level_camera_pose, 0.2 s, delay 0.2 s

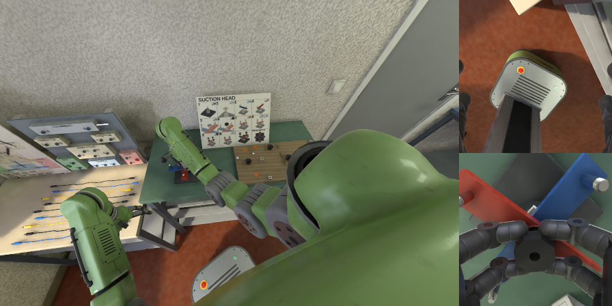R -231 655 439, 0 100 0, -77 0 64, 8, tips 18 -13 130, 18 11 130, -18 11 129, -18 -10 129. L -386 662 144, 0 100 0, 44 0 90, 126, tips 18 74 147, 18 -74 147, -18 -74 147, -18 74 147. Base. Head -35 52. Camera 732, 0 79 62, 100 0 0
R442664360500600500423500564008t500500500i500500500m500500500r500500500 L404666286500600500544500590126t500500500i500500500m500500500r500500500 B500500500 E500500

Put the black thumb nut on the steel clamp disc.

R442664359500600500488500599000t500507496i500488494m500487493r500513492
